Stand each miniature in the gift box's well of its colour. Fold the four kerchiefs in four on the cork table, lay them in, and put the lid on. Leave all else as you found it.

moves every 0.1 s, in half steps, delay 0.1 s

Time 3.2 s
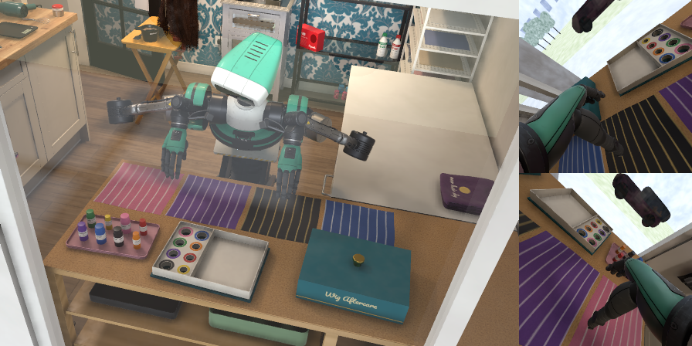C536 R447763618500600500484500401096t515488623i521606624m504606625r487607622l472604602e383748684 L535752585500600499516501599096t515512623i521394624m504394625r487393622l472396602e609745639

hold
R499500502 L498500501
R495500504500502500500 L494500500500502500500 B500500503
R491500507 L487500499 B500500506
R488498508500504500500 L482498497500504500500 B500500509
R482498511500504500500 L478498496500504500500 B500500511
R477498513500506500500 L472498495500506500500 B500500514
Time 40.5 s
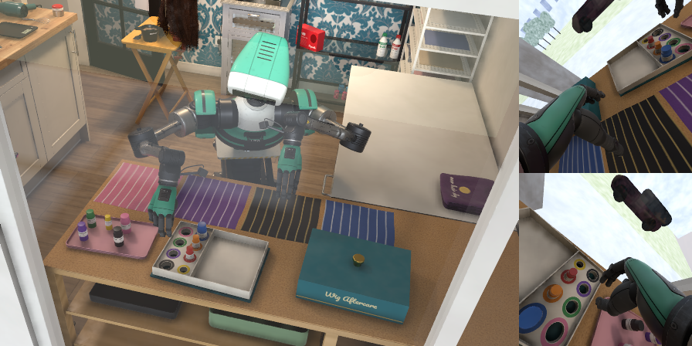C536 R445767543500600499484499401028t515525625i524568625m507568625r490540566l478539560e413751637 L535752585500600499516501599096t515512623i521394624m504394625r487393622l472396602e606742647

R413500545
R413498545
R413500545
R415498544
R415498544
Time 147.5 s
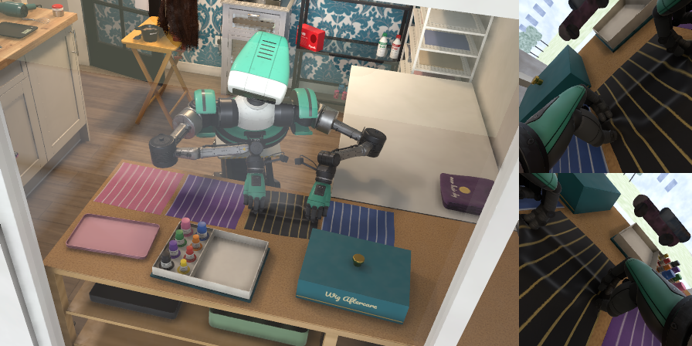C536 R519793598500600499502499400013t513522625i521550623m504550622r490540566l479539560e432753626 L565792590500600499532501595022t513488625i521450622m504450622r490460566l478461560e631764673

Lt504500500
Rt502505499 Lt503503500
Rt502515499 Lt502502499
Rt503521496 Lt501499499
Rt503523495 Lt500498499
Rt504523493
Rt503517495 Lt501497500
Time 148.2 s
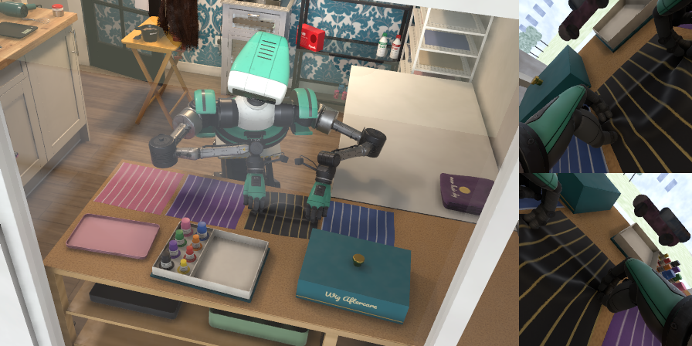C536 R519793598500600499502499400000t515538623i521550623m504550622r490540566l479539560e432754626 L565793590500600499533501595024t513489625i521450622m504450622r490460566l478461560e631764673

Rt503514496
Ri499497499 Lt502497501
Lt503495501
Lt504494501
Lt504495501
Rt503509496 Lt504497501
Lt504499500
Lt502500500
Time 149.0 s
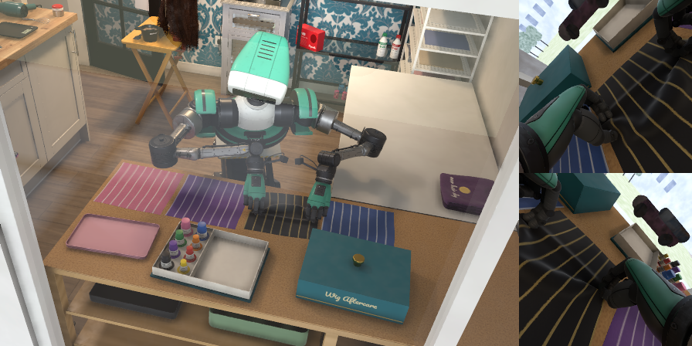C536 R519793598500600498502498400000t516545622i521554624m504551622r490540566l479539560e432754626 L565792590500600499532501595023t513488626i521450622m504450622r490460566l478461560e631763673

Lt503482499
Lt502480499
Lt503473496
Lt503471493
Lt503472491
Lt503475489
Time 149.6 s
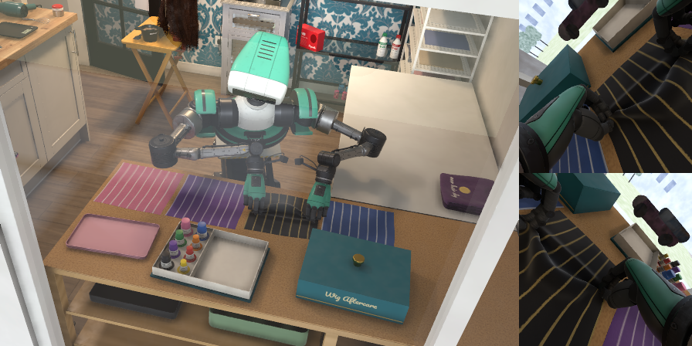C536 R519793597500600498502498400000t516545622i521554624m504551622r490540566l479539560e432754626 L565793590500600499532501595000t515464622i521449622m504449622r490460566l478461560e631764673

Lt503480492
Lt503485496
Lt503488497
Lt504487497i499505499
hold
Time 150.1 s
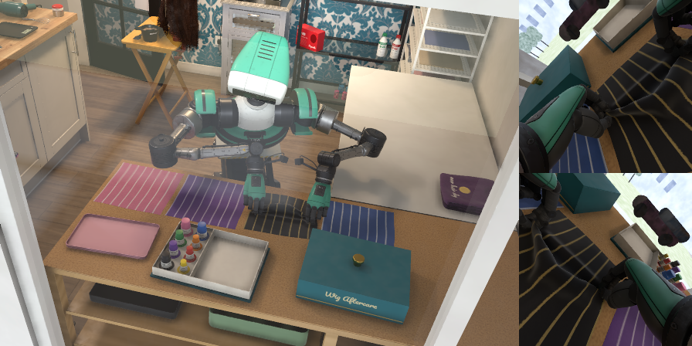C536 R519793598500600498502498400000t516545622i521554624m504551622r490540566l479539560e432754626 L565793590500600498532502595000t515458622i521444624m504447623r490460566l478461560e631764674

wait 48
R499496498 L499498498
R499490498 L499492498
R499484498 L499486498
R501482502 L500482500
R501480502 L501480502
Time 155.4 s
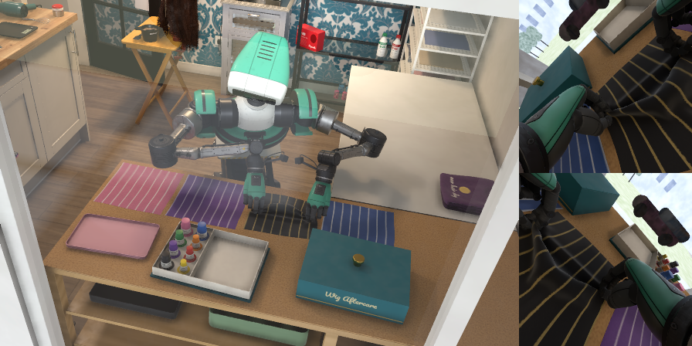C536 R518791597500600498502498400000t516546621i521555625m504551622r490540566l479539560e432753626 L565791589500600498532501595000t515457623i521444625m504447623r490460566l478461560e631763673

R501482502 L500482500
R500488500e500488500
L500496500
hold
hold
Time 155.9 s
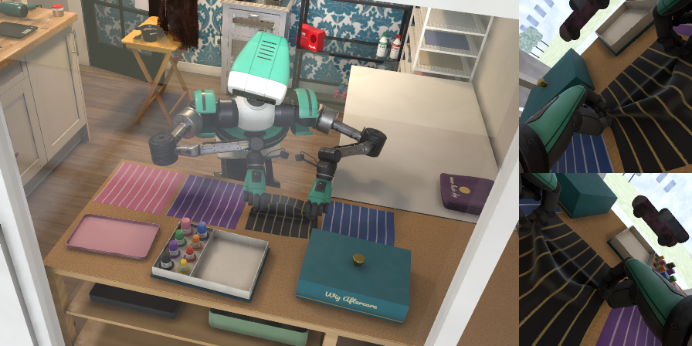C536 R519788597500600498502498400000t516546621i521555625m504551622r490540566l479539560e432751626 L565788589500600498532502595000t515457623i521443625m504447623r490460566l478461560e631762672

hold
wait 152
R497500503500502500500t499486503i502506501m501510503
R494498508500504500500t499481503i502512501m501515503
R493498510500506500500t499478503i502515501m502519503
R493496510502506499500t499486501m501512501
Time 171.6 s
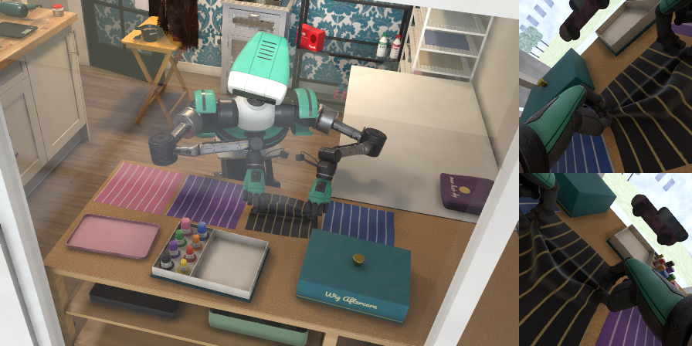C536 R518788598500600498500498400015t516532624i523563625m505562625r490540566l479539560e432751626 L565788590500600498532502595000t516457623i521443625m504447623r490460566l478461560e631762673

R493498510502506499500m501506500
R493498510
R493498510500504500500
R494498508501504502500
R495502505501504502500
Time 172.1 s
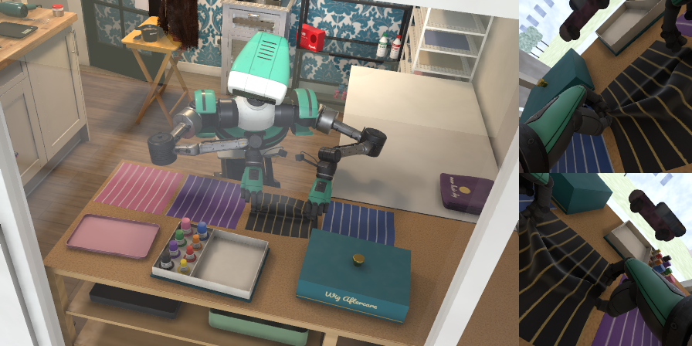C536 R516788601500600499496499400034t515522625i523571626m506571625r490540566l479539560e431751626 L565788590500600498532502595000t516457623i521443625m504447623r490460566l478461560e631762673

R499506502
R501512502
R501514502
R501514502
R500512500
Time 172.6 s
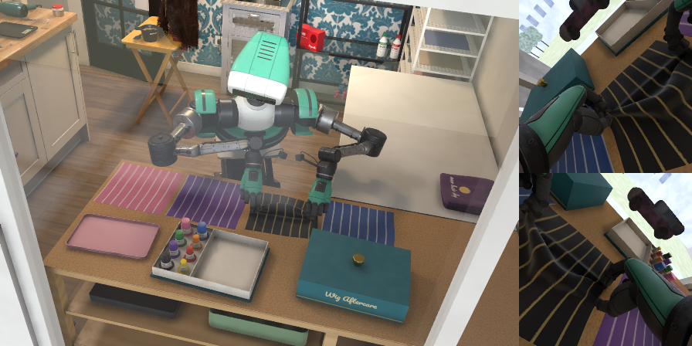C536 R516790601499600499495499400034t515522625i523571626m506571625r490540566l479539560e431752626 L565788590500600498532502595000t516457623i521443625m504447623r490460566l478461560e631762673

R500512500
R500510500
R500508500
hold
hold
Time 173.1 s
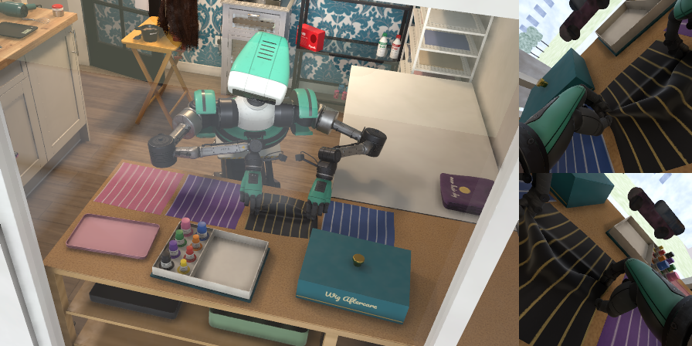C536 R516793601500600499495499400034t515522625i523571626m506571625r490540566l479539560e431753626 L565788590500600498532502595000t516457623i521443625m504447623r490460566l478461560e631762673

hold
R498502501
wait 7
Rt500501500
hold
hold
hold
hold
Rt500500499
Rt500506500i500494500m500495500
R499502498t500505500
R499500498i500493500m500495500
R499500496t500506500i500493500m500495500
Ri500493500m500495500
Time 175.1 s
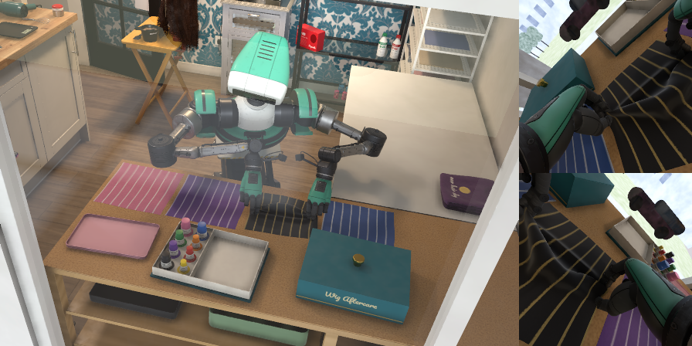C536 R516793601500600499495499400026t515524625i524565626m506566625r490540566l479539560e431753626 L565788590500600498532502595000t516457623i521443625m504447623r490460566l478461560e631762673

Rt500506500i500493500m500495500
Rt500507499i500492499m500495500
Rt500508499i500492499m500495500
Rt500507499i500493499m500494499
Rt500505500i500494500m500494500
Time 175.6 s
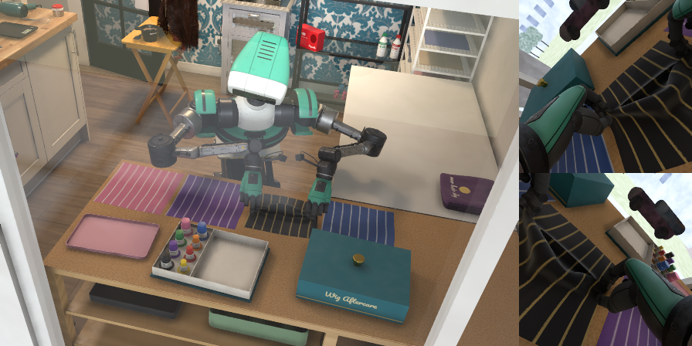C536 R516793601499600499495499400010t515532625i524554626m506558626r490540566l479539560e431753626 L565788590500600498532502595000t516457623i521443625m504447623r490460566l478461560e631762673

Rt500505500i500495499m500495500
Rt500506500i500495499m500495500
Rt500507499m500495500
Rm500495500
Rt500509498i498497499m499497499l500500499
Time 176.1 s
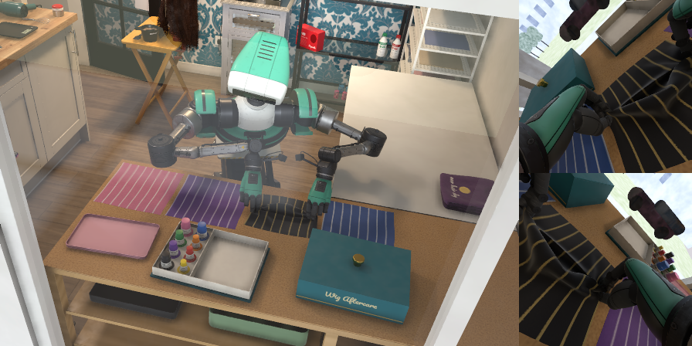C536 R516793601500600499495499400000t515535625i525549625m507550626r490540566l479539560e431753626 L565788590500600498532502595000t516457623i521443625m504447623r490460566l478461560e631762673

Rt501514496i497495498m499495497r500500497l500500498
Rt501516495i497494498m499495497l501500497
Rr500500497
Rr500500497l501501497
hold
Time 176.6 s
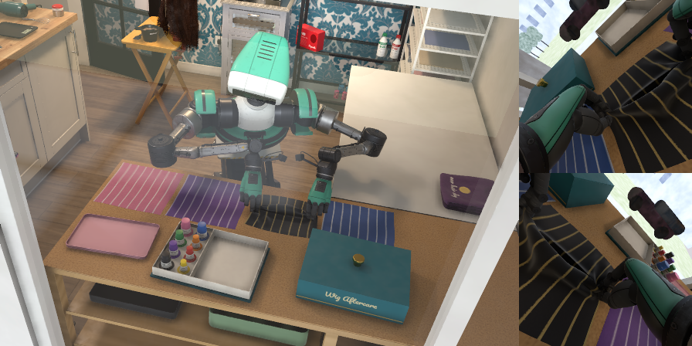C536 R516793600500600499495499400000t514537625i524549625m506549626r490540563l479539557e431753626 L565788590500600498532502595000t516457623i521443625m504447623r490460566l478461560e631762673

Rr500500497l500500498
Rr500501497l500500498
Rl500501498
Rr500501497l500501498
Rr500501498l500501498
Rr500501498
Rr500501499l500501499
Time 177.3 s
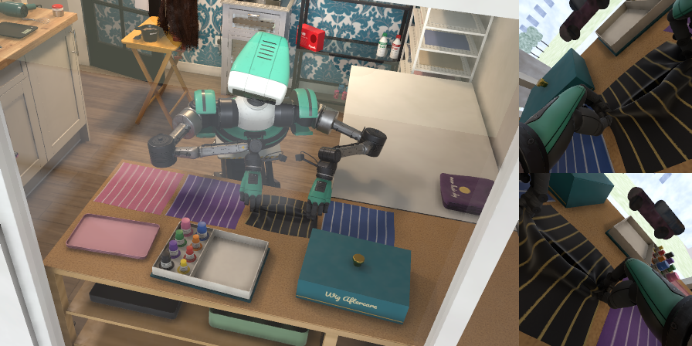C536 R516793601499600499495499400000t514537625i524549625m506549626r490541557l478541552e431753626 L565788590500600498532502595000t516457623i521443625m504447623r490460566l478461560e631762673

Rr500501499
Rr500502499
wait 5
R499492496 L499492498
R498482492 L499482498
R497468488 L500470494
R496460487 L502464491
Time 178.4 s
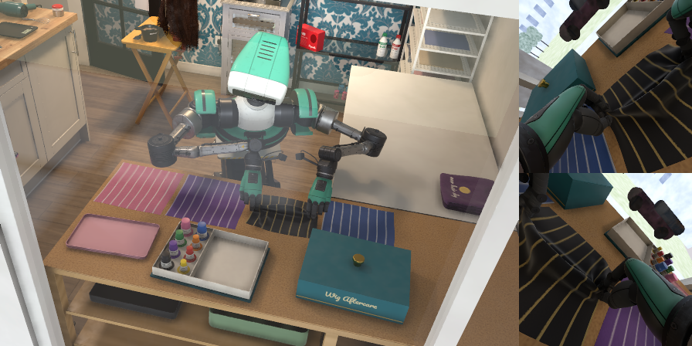C536 R515791599499600499495499400000t514537625i524548625m506549625r490543556l478541551e431753626 L565786589500600499532501595000t516457623i521443625m504447623r490460566l478461560e631762672

R495456483e494476502 L501462487
R495456481 L500466485e491482484
R494458479 L497466480
R494458477 L498466478
R495462474 L496468478
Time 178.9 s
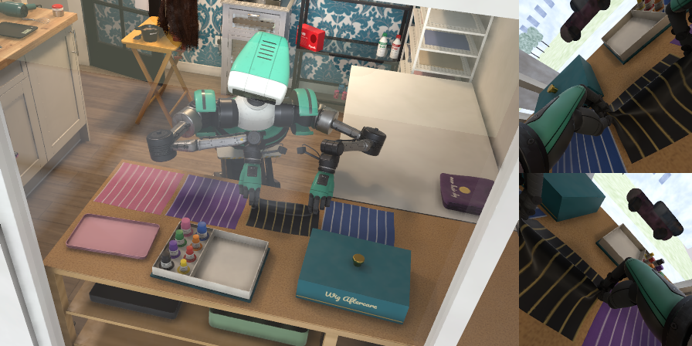C536 R514780595499600499495499400000t514537625i524548625m506549625r490543556l478541551e431747627 L565777585500600498532501595000t516457623i521443625m504447623r490460566l478461560e629758668

R494460472 L498468478
R494462472 L498468478
R494462472 L498468478
R494462472 L496468478
R493462475 L496470478
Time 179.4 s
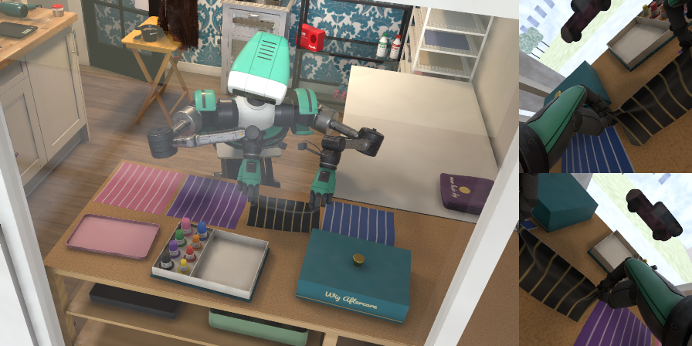C536 R513771588500600499495499400000t514537625i524548625m506549625r490543556l478541551e431744627 L564769580500600499532501595000t516457623i521443625m504447623r490460566l478461560e625756663

R494466477 L497470480
R494470479 L497474482
R495478483 L499480488
R497484488 L500486492
R498492494 L501492496
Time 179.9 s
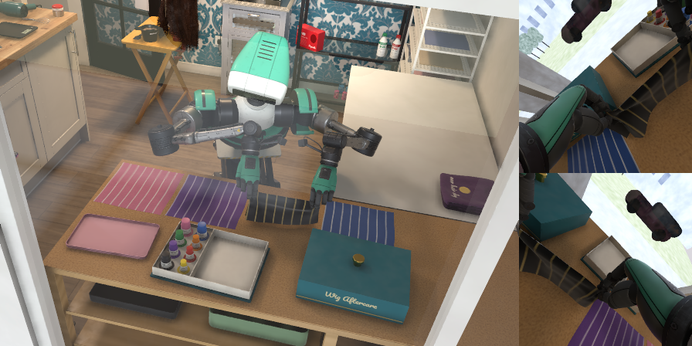C536 R511763583500600500495499400000t514537625i524548625m506549626r490543556l478541551e432741627 L563763575500600499532501595000t516457623i521443625m504447623r490460566l478461560e621753658

hold
hold
hold
hold
hold
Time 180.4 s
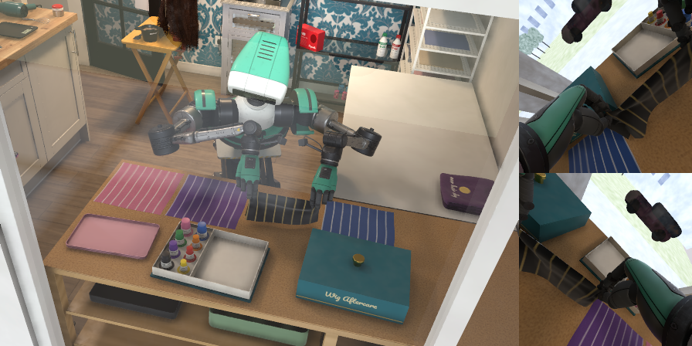C536 R511763582500600499495499400000t514537625i524548625m506549626r490543556l478541551e433741626 L563763575500600499532501595000t516457623i521443625m504447623r490460566l478461560e620752658

hold
hold
hold
hold
hold
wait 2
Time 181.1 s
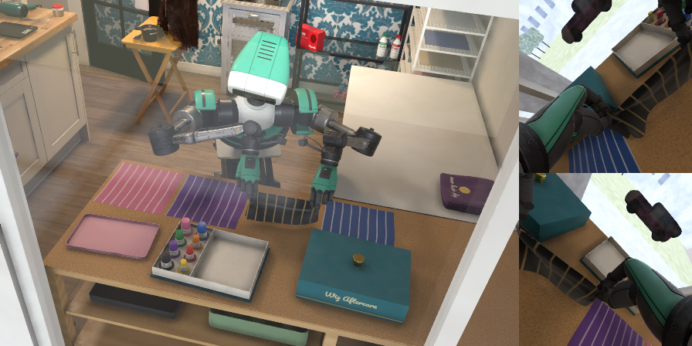C536 R511763582500600499495499400000t514537625i524548625m506549626r490543556l478541551e433741627 L563763575500600499532501595000t516457623i521443625m504447623r490460566l478461560e621752658

hold
hold
hold
hold
hold
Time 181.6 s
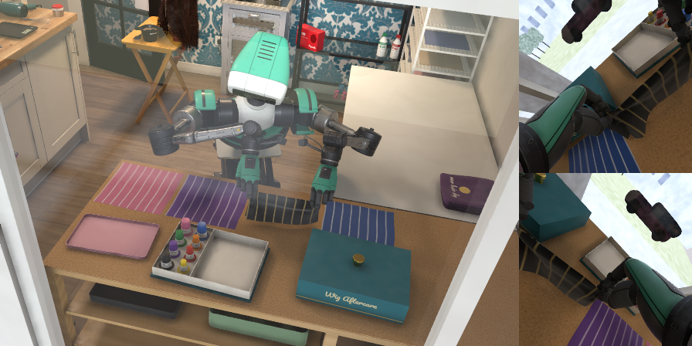C536 R511763582500600499495499400000t514537625i524548625m506549626r490543556l478541551e433741627 L563763575500600499532501595000t516457623i521443625m504447623r490460566l478461560e621752658

hold
hold
R500504508498500501500 L502504506
R502508514 L502510514498500501500
R502516522496500501500 L504516524496500501500
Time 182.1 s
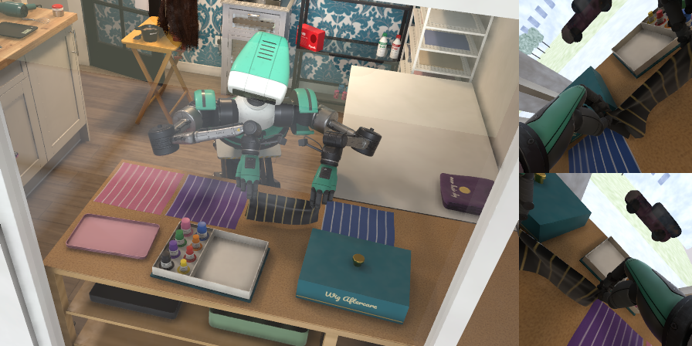C536 R511763582500600499495499400000t514537625i524548625m506549626r490543556l478541551e433741627 L564763575500600498532501595000t516457623i521443625m504447623r490460566l478461560e621753658

R502518529e488504503 L506518529496500501500
R503522532496500499500e489500505 L509520531496500501500
R502522531e490506503 L506524529
R504524530496500501500e494508502 L506522529496502501500e526508534
R502526531494500502500 L504526530494500502500
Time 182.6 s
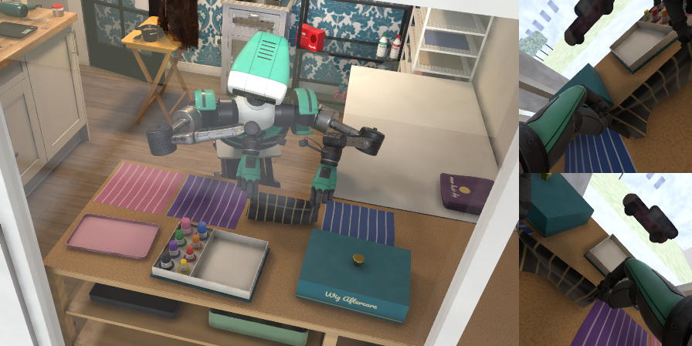C536 R512768589500600495495495400000t514537625i524548625m506549626r490543556l478541551e430742627 L565768582499600495532505594000t516457623i521443625m504447623r490460566l478461560e626756664

R504522530492500502500 L506522529492500500500
R505524532492500502500 L505526532492500500500
R504524530492500502500 L506524529492500502500
R504526530492500502500 L506526529492500502500
R504524528494500502500 L506524528494500502500
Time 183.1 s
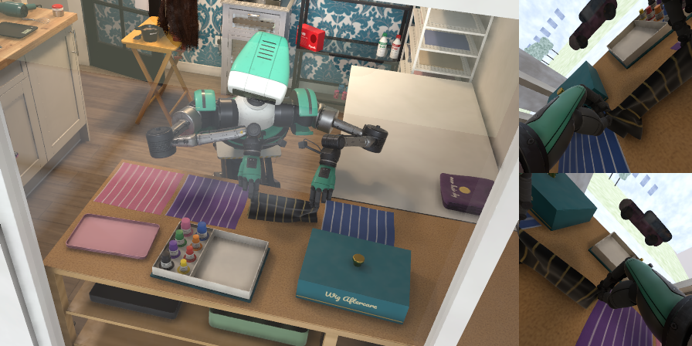C536 R513774596498599489494489401000t514537625i524548625m506549625r490543556l478541551e430744627 L566774589498599489533511594000t516457623i521443625m504447623r490460566l478461560e632758674

R504524530494500502500 L504524530494500500500
R504524530494500500500 L504524530494500500500
R504526530492498500500e502494499 L504526530494500502500
R504526530494498502500e506480500 L506526529492500502500
R504524530492500502500e510480497 L506524529492500502500
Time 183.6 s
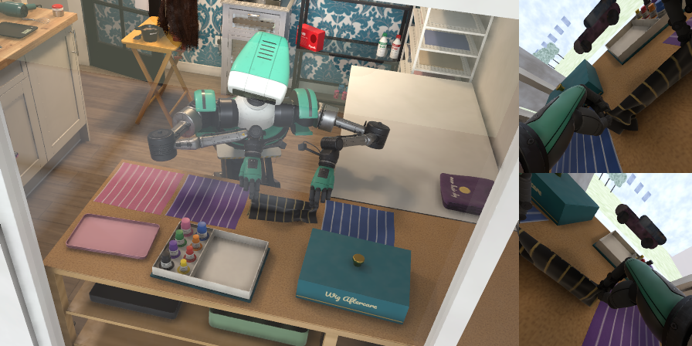C536 R514781603498599483495483402000t514537625i524548625m506549625r490543556l478541551e431746626 L567781596498598483532517593000t516457623i521443625m504447623r490460566l478461560e637760684

R504524530492500502500e512482497 L504524530492500500500
R504524530492500502500e518478497 L504524530492500502500
R504522530e518472499 L504522530494500502500
R504522530498500501500e518472499 L506524529
R504520528498500501500e520476499 L506520528498500501500
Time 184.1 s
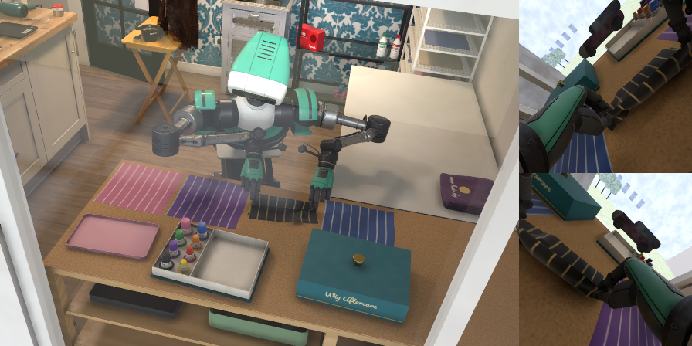C536 R515787610496597477495477403000t514537625i524548625m506549625r490543556l478541551e435740626 L568787603496597476532524592000t516457623i521443625m504447623r490460566l478461560e640759695

R503518526e518482497 L504516524
R503512520e514484498 L503510520
R502508514500500500500e508484500 L502508514
L500504508
hold
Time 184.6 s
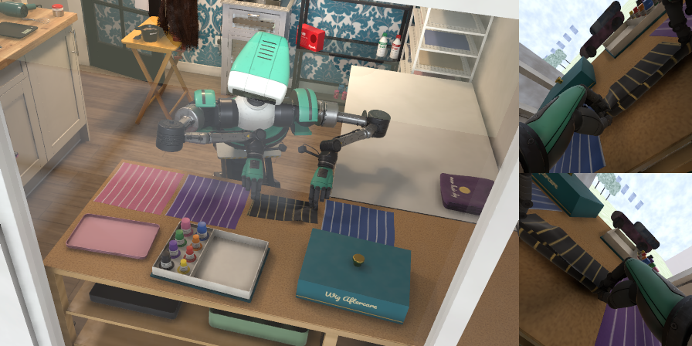C536 R516791615496597475495475403000t514537625i524548625m506549625r490543556l478541551e439735626 L569791608496597475532525591000t516457623i521443625m504447623r490460566l478461560e641757701

hold
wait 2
R499500504t502512496i499497499m500498498r499500501e502492501 L501500502t499514502i503494500m503489503
R500500506t501500499i501508502m501509500r500499502l501498502e505484503 L501500504t499523502i504487500m504481503
R500498508t501487500i502519502m500520501r500499505l501498506e507480504 L502498506t498532501i504479499m504474502
Rt501482499i500524500m500523500r500498505l500499505e505480505 L500498508t499517500i501486500m500486500
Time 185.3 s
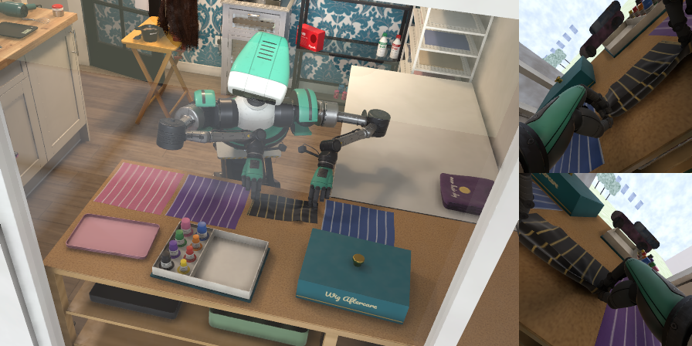C536 R516791616496597475495475403000t514537625i524550626m506551625r490543557l478541552e439734626 L569791609496597475532525591014t516467624i523438625m507437625r490460566l478461560e641757702

R502498506t500484500i500518500l500499503 L500498508t500506500i499495500m499496499
R502500508i499511498r500500502l500500502 L500500508
R502498508r500500502e507488502 L502500506m499502500
R500498506r500500502l501500502e508480506 L500500506t501500500
R500496506r500500502e508478506 L500498506
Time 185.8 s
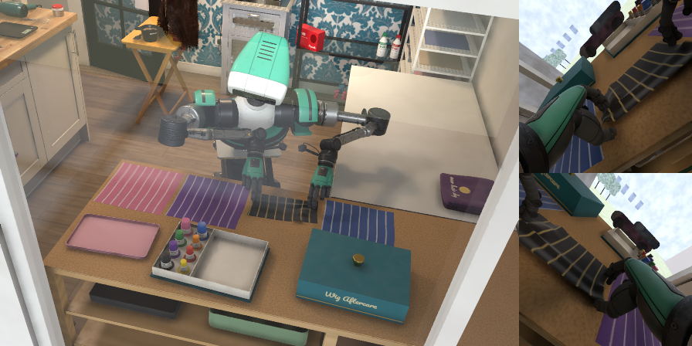C536 R517791618496597476495475403039t515519625i524574625m506574625r490541563l478539557e441731626 L570791610496597475532525591041t515481624i524425625m507425625r490460566l478461560e642756704

R500498508r500500502l500500502e505484505 L500498508
R502492506l500500501e505486505 L502492506
R501486504r500499501 L501486504t500499500
R500478500506500498500r500499501 L500476500504500499500
R499472498512500499500 L499472498510500497500
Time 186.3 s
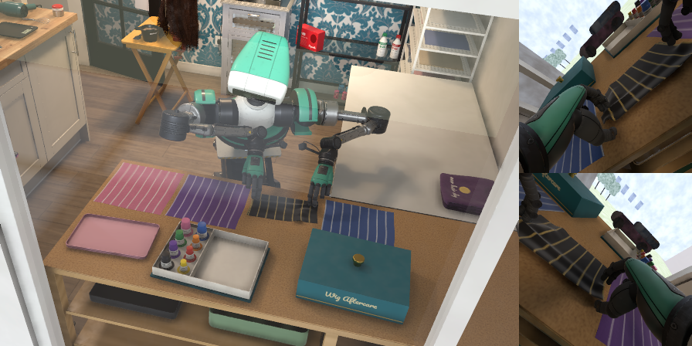C536 R517789619496597475495475403040t515519625i524575625m506574625r490541565l478539560e442726628 L570789612496597475532525591041t515481624i524425625m506425625r490460566l478461560e642755705

R499464490516500498500 L499466490516500498500
R498462486518500497500 L498462484520500497500
R497464480518500497500 L497462480518500497500
R495468481516500498500 L495468481516500498500
R496480487 L497480488
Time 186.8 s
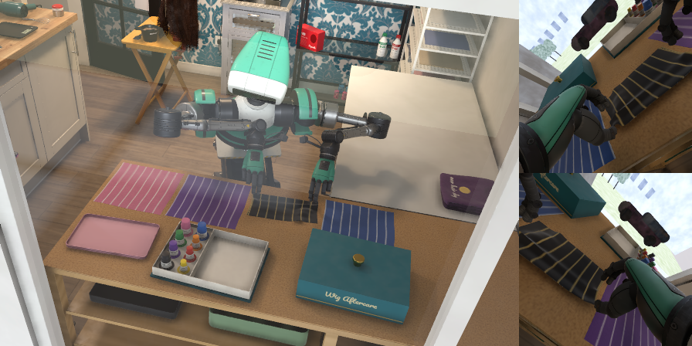C536 R517781617498599488495488401040t515519625i524575625m506574625r490540566l478539560e435726630 L570781610498599487532512594040t515481624i524425625m506425625r490460566l478461560e640757695

hold
hold
hold
L500500500
R500500500500498500500t500497500i500502500m500503500 L502500499
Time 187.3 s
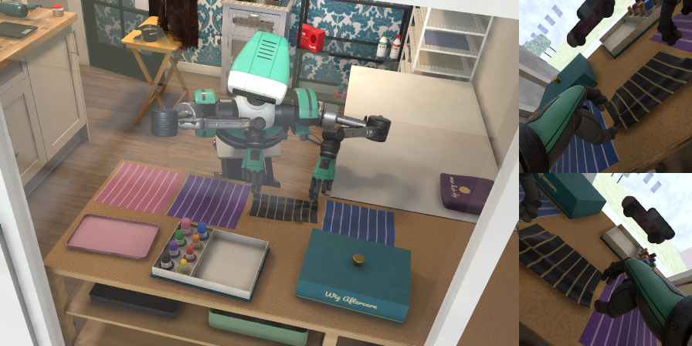C536 R516779616499600492495492400040t515519625i524575625m506574625r490540566l478539560e433726631 L569779608498600491532509594040t515481624i524425625m506425625r490460566l478461560e639757691

R505500496500492500500t500496500i500504500m500504500 L510494497502500499500
R511498495502484499500 L521488492
R516498491502474501500 L532482487502500499500
R522498488502466501500e485506504 L541480484504500499500
R523500487502462499500e481508505 L545478483504500499500
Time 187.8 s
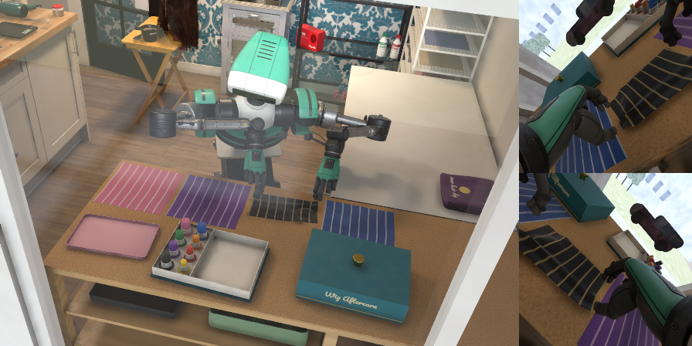C536 R519779614499600493508493401048t515515625i524578625m506578625r490540566l479539560e432727631 L574777606499600493532507594040t515481624i524425625m506425625r490460566l478461560e639757691

R523500487502460499500 L545476483504500499500
R523498487504460499500 L546476485504500499500
R523498487504460501500 L546478485504500501500
R523498487502462499500 L547478483504500499500
R523500487502462499500 L545478483504500499500
